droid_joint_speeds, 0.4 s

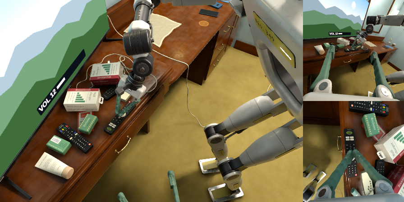R joints 110 26 -95 105 -68 -36 -72, 617 -111 40, 45 13 -88, 74 -60 29, 0. L joints 60 64 -38 97 -33 48 -128, 566 265 201, 20 -98 -7, -98 -20 8, 124. Torso joints 396. Camera 590 447 789, -12 -61 -78, -98 19 0

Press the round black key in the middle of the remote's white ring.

[-0.04, 0.00, -0.02, -0.04, 0.06, -0.03, -0.06, 0.99, 0.01, -0.01, -0.01, -0.01, -0.01, 0.00, 0.00, 0.00, 0.000]
